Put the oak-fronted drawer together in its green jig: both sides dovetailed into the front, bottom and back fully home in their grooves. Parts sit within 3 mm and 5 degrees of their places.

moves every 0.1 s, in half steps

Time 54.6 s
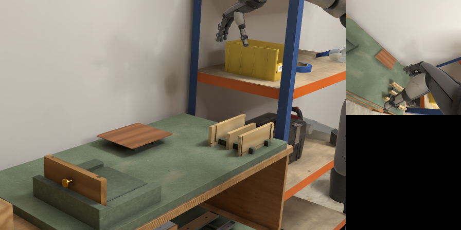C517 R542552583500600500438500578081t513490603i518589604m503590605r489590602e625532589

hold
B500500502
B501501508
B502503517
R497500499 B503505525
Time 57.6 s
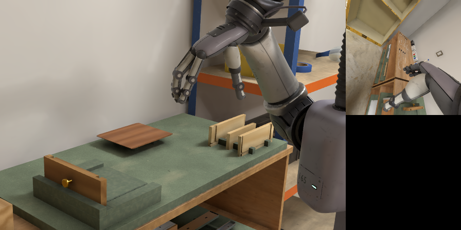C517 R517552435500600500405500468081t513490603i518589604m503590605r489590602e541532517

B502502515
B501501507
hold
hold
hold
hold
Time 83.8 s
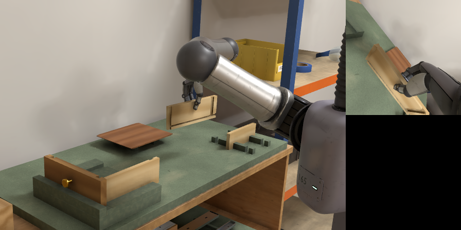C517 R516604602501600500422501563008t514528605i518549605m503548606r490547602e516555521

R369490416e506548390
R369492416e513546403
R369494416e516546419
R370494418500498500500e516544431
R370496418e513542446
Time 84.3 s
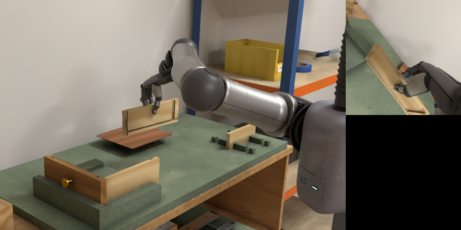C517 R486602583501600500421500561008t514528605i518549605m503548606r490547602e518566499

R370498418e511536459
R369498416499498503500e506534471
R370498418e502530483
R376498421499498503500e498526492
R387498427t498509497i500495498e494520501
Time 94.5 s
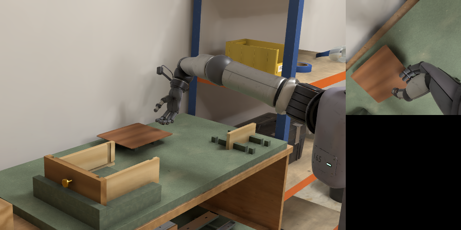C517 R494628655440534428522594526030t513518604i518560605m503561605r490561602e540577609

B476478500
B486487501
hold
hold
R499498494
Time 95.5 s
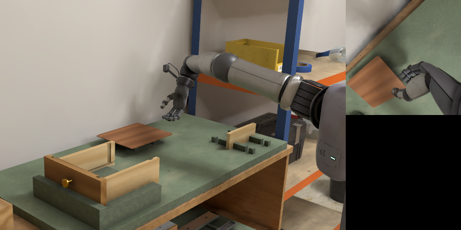C517 R498627663440534428522594526030t513518604i518560605m503561605r490561602e544577617

R496534505t500505500i499496500m500495500r500495500
R492556509m500495500
R488562507t500504500i500496500m500497500r500497500
R479554491i500499500r500498500
R468536472t500506498i500497499m500498499
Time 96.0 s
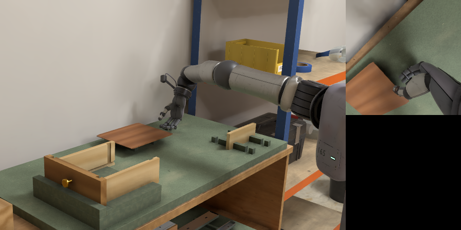C517 R495639664440534428522594526019t513524604i517556605m503555605r490556602e546584621

R458518455t499500500i500501500m500499500
R456506447t500503499i500498500m500498499
R460500449t500505499i500497500m500498500e470498460
R466498457t500499500i500501500m500501500e476498470
R480498472t500496502i500501501
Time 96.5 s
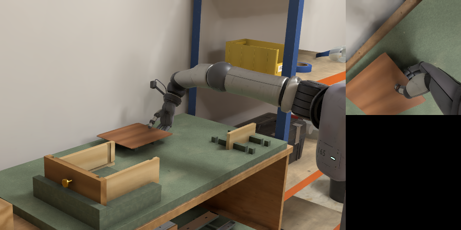C517 R486641654440534428522594526012t513529603i517553605m503553605r490555602e540584613

Rt500495502
R500498496t500498501
hold
Rm500501501
Rt500506500i500495500m500497501r500496500
Ri500494500m500495500
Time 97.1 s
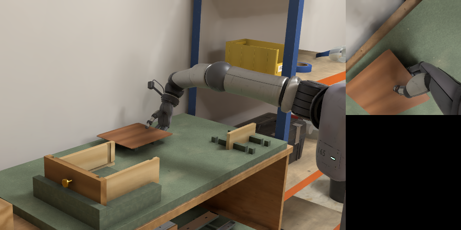C517 R485641653440534428522594526014t513527605i517552606m503553606r490553602e539583612

Rt500506500i500494500m500494500r500495500
Rt500506500i500493500m500494500r500495500
Rt500506500i500493500m500494500r500495500
Rt500506499i500494499m500494499r500495500
Rt500505498i500496498m500499499r500492500
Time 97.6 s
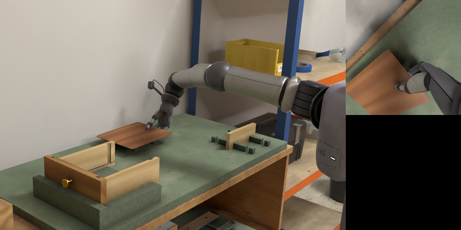C517 R485641653440534428522594526002t513530606i518545606m503545606r490546602e539583612

Rt501509497i500496498m500500499
R502498499500500500500r500498499
R502490499494500506500r501497499
R503480501488500511500
R504470502479500516500
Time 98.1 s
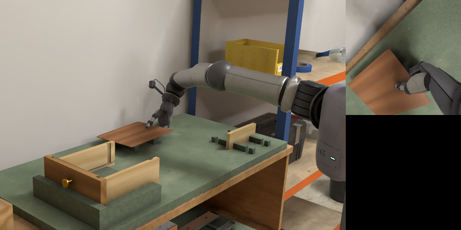C517 R485639653439528426518596522001t513532605i518545606m503546605r490544603e540583613

R504464502475500521500
R505462501473500522500
R505460501473500525500
R504460500472500523500
R505462497473500522500
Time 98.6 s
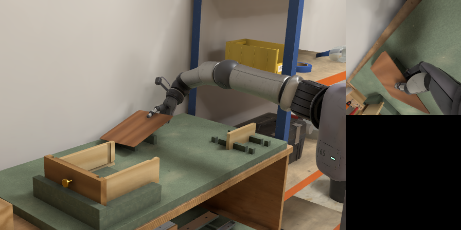C517 R486630653436501423501600501001t513532605i518546606m503545605r490543603e546583621

R515468478475500521500
R529474454481500520500
R542484425487500514500
R554492405496500509500e481408446
R560500396
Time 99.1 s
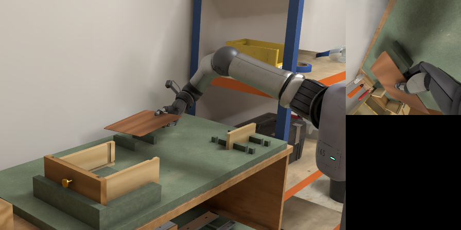C517 R493626641436485424489599490001t513532605i518546606m503545605r490543603e544572615

R563504393502498503500t499507498r500498499
R563506393502496503500
R561506394e488454438
R560506392502498503500e489460440
R557508394502498503500e491468443
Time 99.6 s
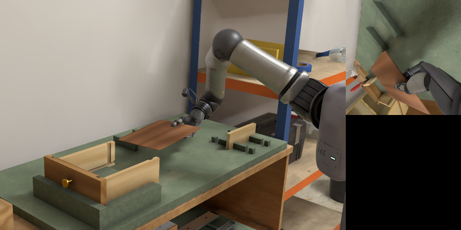C517 R507627617437484424486599491001t513532605i518546606m503545605r490542603e542558601

R544516399
R529526410501498502500
R508532433
R493534456
R489522476
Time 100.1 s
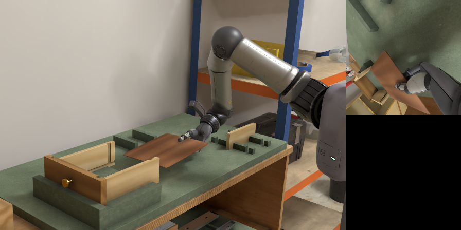C517 R511633602438484424485599491001t513532605i518546606m503545605r490542603e540555595

R494510490
hold
hold
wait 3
R497500495503500501500
R492502491504500502500
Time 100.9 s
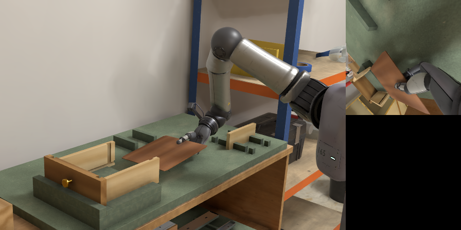C517 R510634600438485423485599492001t513532605i518546606m503545605r490542603e540555594

R490502487506502503500
R489502485507502505500
R490502487506502503500
R494502490504502502500e496502489
R497500495
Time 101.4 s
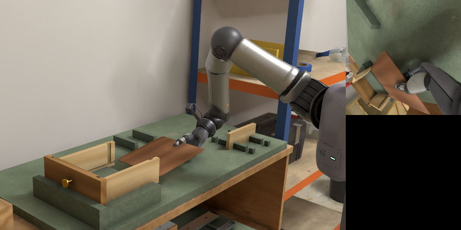C517 R508635598437486424483598497001t513532605i518546606m503545605r490542603e540555592

R499500498503500501500
hold
hold
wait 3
R499498494498500501500
R494496490
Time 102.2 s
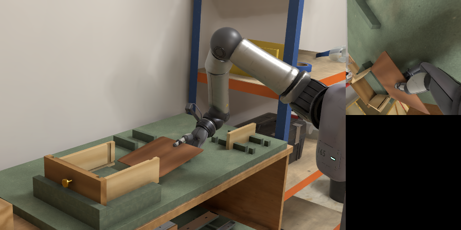C517 R507635598437487423483598497001t513532605i518546606m503545605r490542603e539555591

R491496484
R488498484
R487500482
R486500480
R485498478
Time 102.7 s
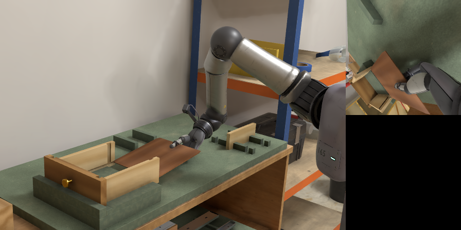C517 R505636595437486423483598497001t513532605i518546606m503545605r490542603e539554590

R486498480
R490498487
R496500493
hold
hold
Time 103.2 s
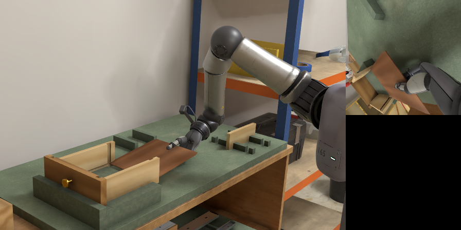C517 R503636592437486423482598497001t513532605i518546606m503545605r490542603e539554588

R502498499
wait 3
R497500495500502496500
R494502490503502489500
R492504486504502486500
R491504484504500484500
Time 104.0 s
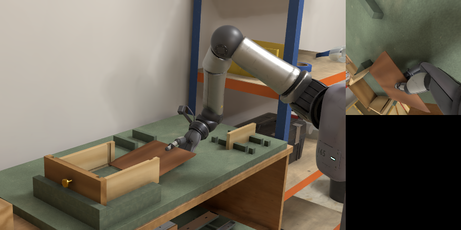C517 R502636591436491424487599498001t513532605i518545606m503545605r489543603e539553586

R489506485504500484500
R489506485506500483500e494498462
R485506481508502482500
R482504476510502481500
R475502468512500481500
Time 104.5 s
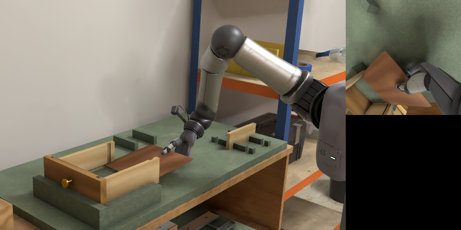C517 R499638588435503424501600503001t512532605i518545605m503545605r489544603e539552578

R468500461515500482500
R460500449518500483500t501507497r501495498
R449498439517500486500e510498421
R443498433515500487500
R441498430514500488500
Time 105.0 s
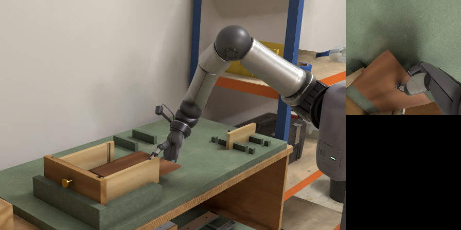C517 R490639577437521425513598516001t513532604i518545605m503546605r489544604e541551562

R441496430512500489500
R445496432511500491500
R453496442509502492500e507514452
R464496454508502493500e507514459
R480498472
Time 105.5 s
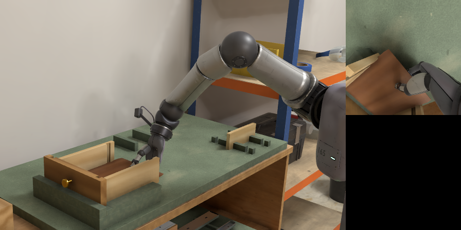C517 R478639563438531428520595524001t513532604i518545606m503546605r489545604e543553550

hold
hold
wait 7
R503496501
hold
Rt502507498m500499499
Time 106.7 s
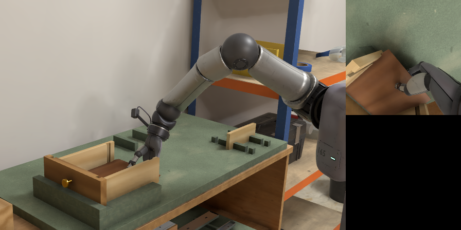C517 R477639562438532428521595524001t513532604i518545606m503546605r489545604e543553549

R502498499
hold
Rt501505499i500498500m500499500r500496498
R503498501t500502500i500499500r500499499
Rt500499500i500501500m500501500r500501500
R505498501t500498500i500502500m500502500r500502500
R507498505t500497500i500504500m500504500r500503500
R516498516502498499500t500496500i500504500m500505500r500504500
R526496529t500494499i500509499m500507500r501511499
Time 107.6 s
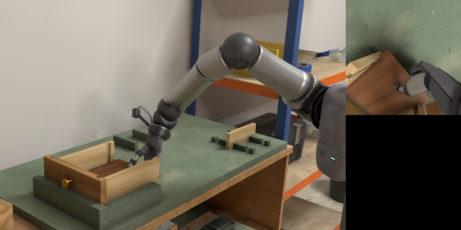C517 R478639563439532428521595525009t512528605i518549606m503550605r489549604e543553550

R536490542503498498500m500506500r501507499
R540484546t500497500i500505500r501505499
R526476529r500501499
R507474505502498499500e509490492
R489480485
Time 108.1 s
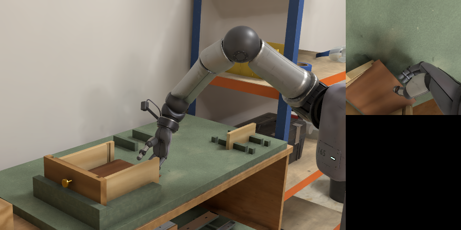C517 R484636570440534428522594526020t512523605i518556606m503556605r490556602e544549553

R482488476
R481496474
R484498477
R487498482
R492498486
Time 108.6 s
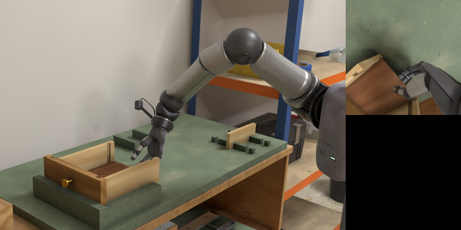C517 R480635566440535428522594527020t512523605i518556606m503556605r490556602e545550550

R495498491
hold
Ri500499499
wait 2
Ri500498500
hold
Rm501501501
Ri499497500
hold
